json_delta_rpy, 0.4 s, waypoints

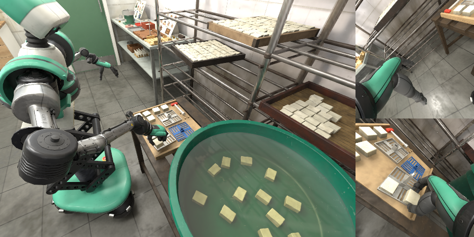R 422 -274 739, 0 0 -100, 98 22 0, 39, tips 15 20 124, 23 74 125, 6 74 126, -10 41 62, -21 40 56. L 289 404 813, 0 0 -100, -100 0 0, 96, tips 15 12 123, 21 -106 124, 4 -106 125, -13 -107 122, -28 -104 102. Base. Camera 271 -834 1390, 32 68 -66, 91 -42 0

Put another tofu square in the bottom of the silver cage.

{"right": {"position": {"x": 9.7, "y": 12.5, "z": -23.0}, "grip": 0.37, "thumb": {"thumb_x": -0.1, "thumb_y": 2.2, "thumb_z": 0.5}, "index": {"index_x": -0.1, "index_y": -1.0, "index_z": -0.1}, "middle": {"middle_x": 0.0, "middle_y": -1.3, "middle_z": -0.3}, "ring": {"ring_x": -0.1, "ring_y": -0.3, "ring_z": 0.1}, "little": {"little_x": 0.3, "little_y": 0.0, "little_z": 0.0}}, "left": {"position": {"x": 0.1, "y": 0.1, "z": -0.1}}}
